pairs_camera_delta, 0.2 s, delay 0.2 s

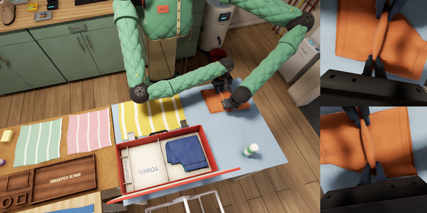R 383 -92 1179, 8 65 75, -97 21 -9, 14. L 409 4 1124, -2 30 95, 97 -21 8, 9. Base. Camera 1836, -3 -49 -87

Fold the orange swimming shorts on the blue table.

R: position x=+0 y=+1 z=+2 rotation rx=+0.1 ry=+0.0 rz=+0.0 grip=+8 | L: position x=+0 y=+1 z=+1 grip=+12 | base forward=+0 left=+0 turn_left=+0.0
